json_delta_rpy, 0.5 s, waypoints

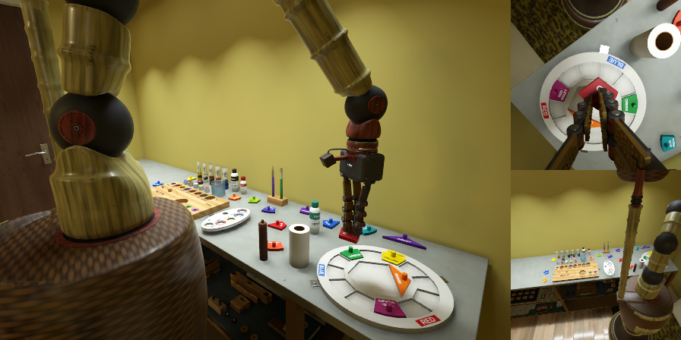R 512 -221 164, -1 1 -100, 36 93 1, 9. Base. Camera 18 -541 446, 54 80 -25, 82 -56 -3

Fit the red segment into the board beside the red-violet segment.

{"arm": {"position": {"x": 22.1, "y": -128.4, "z": -82.8}, "rotation": {"roll": -0.8, "pitch": 0.1, "yaw": -43.5}, "grip": 0.00}, "base": {"forward": 0.2, "left": -0.6, "turn_left": -0.1}}
